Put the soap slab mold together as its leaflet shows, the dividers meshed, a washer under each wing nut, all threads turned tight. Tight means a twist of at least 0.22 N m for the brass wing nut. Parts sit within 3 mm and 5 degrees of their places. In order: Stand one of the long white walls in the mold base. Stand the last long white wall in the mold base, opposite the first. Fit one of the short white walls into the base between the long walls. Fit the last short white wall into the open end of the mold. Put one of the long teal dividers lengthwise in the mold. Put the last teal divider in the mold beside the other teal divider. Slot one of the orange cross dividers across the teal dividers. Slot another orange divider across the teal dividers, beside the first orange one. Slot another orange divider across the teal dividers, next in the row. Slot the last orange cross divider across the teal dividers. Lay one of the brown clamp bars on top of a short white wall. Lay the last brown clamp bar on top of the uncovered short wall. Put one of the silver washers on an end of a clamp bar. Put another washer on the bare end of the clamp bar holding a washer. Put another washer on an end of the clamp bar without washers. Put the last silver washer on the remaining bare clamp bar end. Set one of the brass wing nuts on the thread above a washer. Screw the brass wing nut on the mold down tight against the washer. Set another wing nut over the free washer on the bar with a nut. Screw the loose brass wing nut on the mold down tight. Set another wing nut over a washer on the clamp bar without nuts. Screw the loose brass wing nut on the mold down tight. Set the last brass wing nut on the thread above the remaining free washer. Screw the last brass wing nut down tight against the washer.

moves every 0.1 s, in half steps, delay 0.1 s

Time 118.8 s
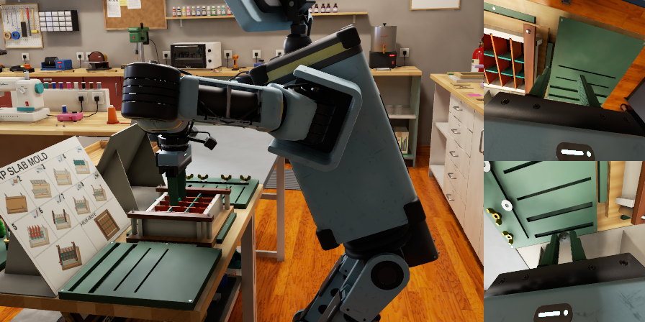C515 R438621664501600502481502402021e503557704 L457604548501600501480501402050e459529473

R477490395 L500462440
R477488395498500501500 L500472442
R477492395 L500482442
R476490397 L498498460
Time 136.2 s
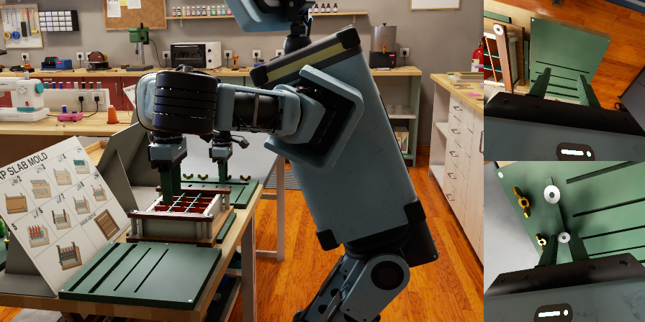C515 R479637687501600501481502402022e544557720 L457596528501600501480501402050e474531454

hold
R500498500
R499490498
R492482492
R477478476e470492497
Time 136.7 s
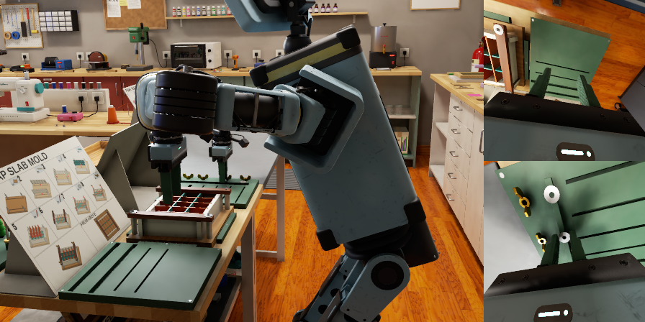C515 R479636687501600501481502402021e544556720 L457596528501600501480501402050e474531454

R463478458
R453478449
R451478447
R446476443
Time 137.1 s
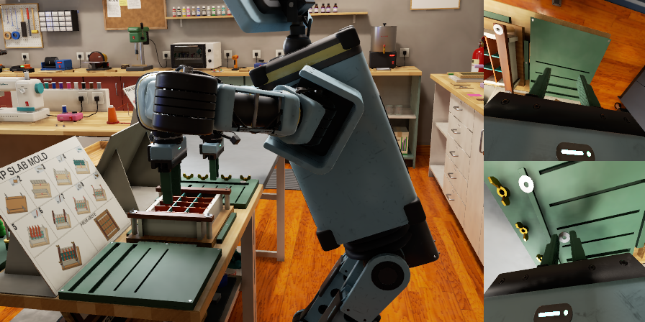C515 R470631678501600502481502402021e535556719 L457596528501600501480501402050e474531454

R443476438498498500500
R438474433
R437472431500500500500
R437472431
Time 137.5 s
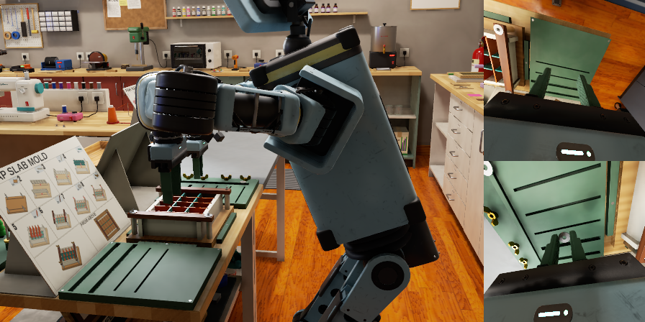C515 R458625664501600501482501402021e519557713 L457596528501600501480501402050e474531454

R437472431e423490452
R438472433e428488449
R440474435e435490447
R445478439
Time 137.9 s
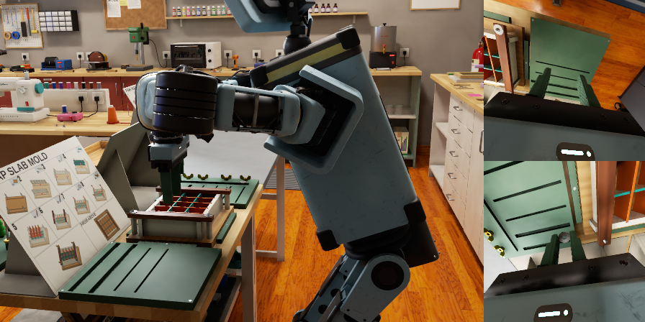C515 R444619649501600501481502402021e501555703 L457596528501600501480501402050e474531454

R450482444500500502500
R453494449
R458504454
R471514468
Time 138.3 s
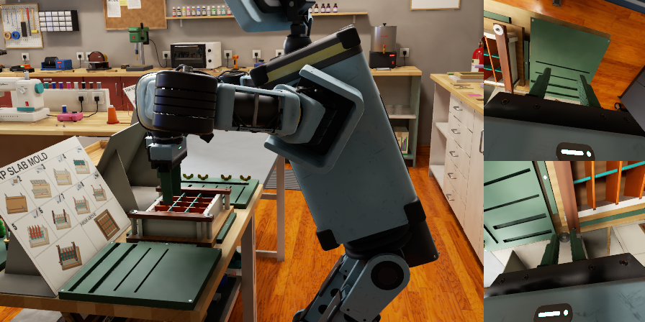C515 R433616637501600501481501402021e490554691 L457596528501600501480501402050e474531454

R485518486
R495512497
hold
hold
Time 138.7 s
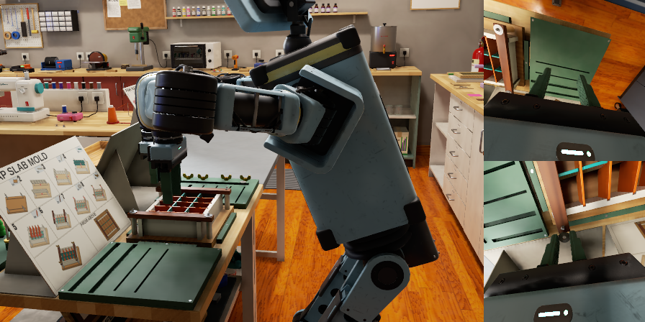C515 R430619634500600501481501402021e486556686 L457596528501600501480501402050e474531454

R502502500
R502502500
R507502498
R513502497500500498500
R515506498
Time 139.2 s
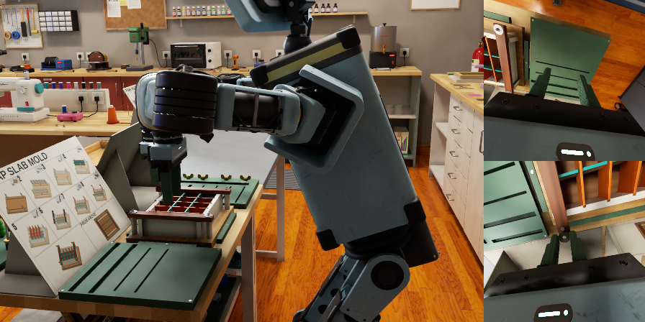C515 R430619633500600501481501402021e486556686 L457596528501600501480501402050e474531454

R513508497
R507508498
R502508500
R500508502
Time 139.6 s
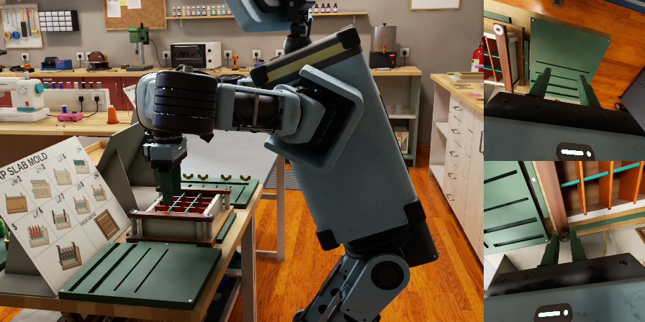C515 R433621633501600502481502402021e487557687 L457596528501600501480501402050e474531454

R500508500
hold
hold
hold
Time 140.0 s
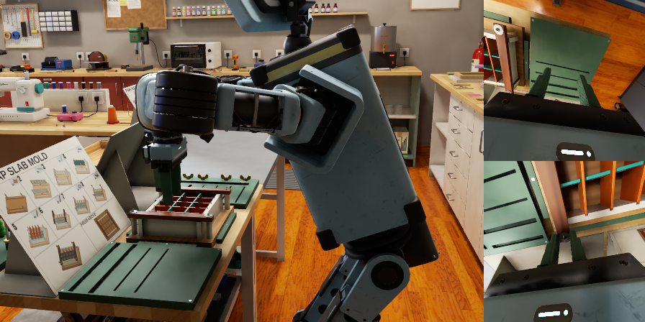C515 R433622633501600502481502402021e487558687 L457596528501600501480501402050e474531454

R500504500
R500506500500500500510
R500504500500500500508
hold
hold
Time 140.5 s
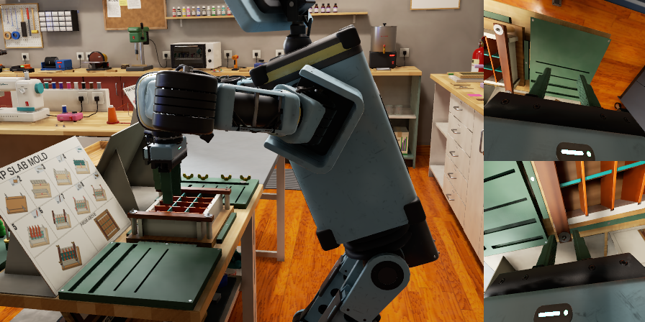C515 R433623633501600502481502402030e487558687 L457596528501600501480501402050e474531454

R500498500
R500488500
R503478503
R522474518
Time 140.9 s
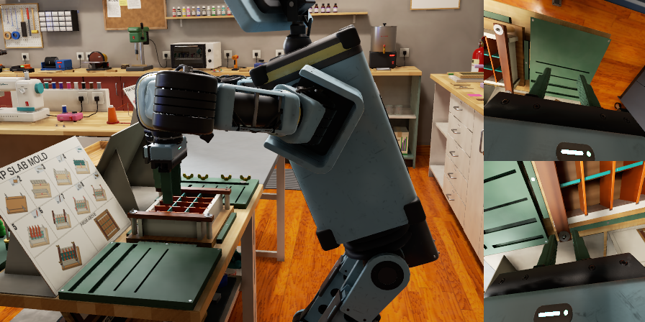C515 R433621633501600501481502402029e487558687 L457596528501600501480501402050e474531454

R541476535
R552484546
R560494550
R565498553
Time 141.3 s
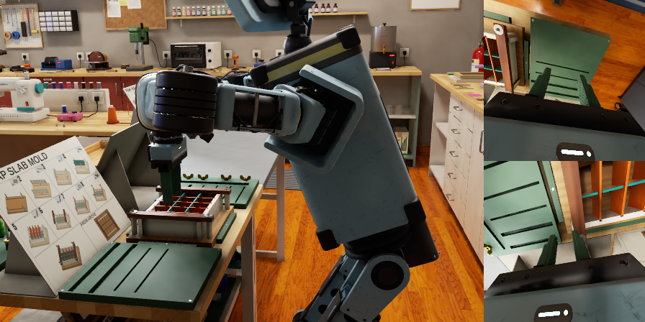C515 R442617641501600502481502402029e493555695 L457596528501600501480501402050e474531454

R568500556
R571500561e573490555
R577500565e582486553
R577500565
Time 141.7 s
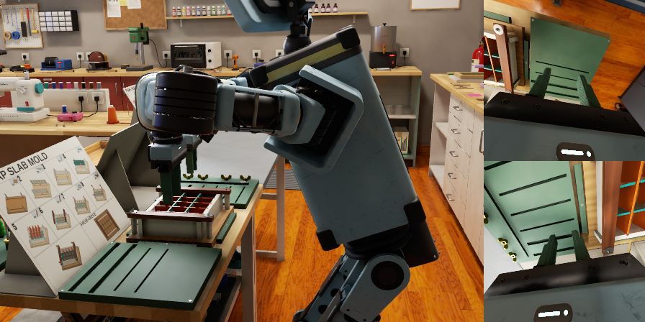C515 R458617654501600501481502402029e508554708 L457596528501600501480501402050e474531454

R577500565
R577500565
R577500565
R577504565
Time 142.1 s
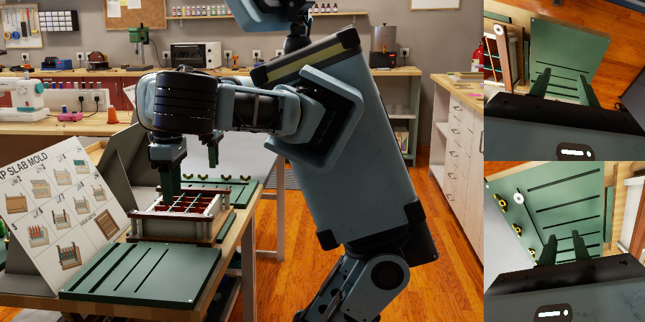C515 R475617668501600501481501402029e529552718 L457596528501600501480501402050e474531454

R574508560500500500500
R563520553
R551536544
R537550532
